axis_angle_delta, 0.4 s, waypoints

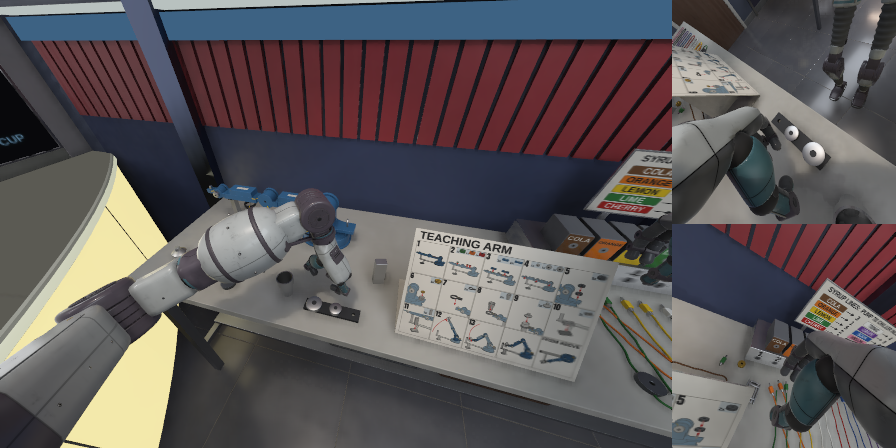R 539 -641 1112, -1 0 -100, 86 -50 -1, 54, tips 21 21 153, 30 95 154, 5 96 154. L 595 64 934, 27 32 -91, 41 81 41, 30, tips 24 -23 133, 24 -93 135, 9 -54 93. Base. Head 3 39. Camera 186 5 1483, 78 4 -63, 5 -100 0

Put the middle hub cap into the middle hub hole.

right position: 0.0 0.0 0.0; gripper: 5.5; thumb: 0.0 0.0 0.0; middle: 0.0 0.0 0.0
left position: -2.7 -3.9 -2.3; rotation: -0.39 0.56 -0.73 26.2; gripper: 3.0; thumb: 0.0 0.0 0.0; middle: 0.0 0.0 -0.1
base: 0.0 0.0 0.0
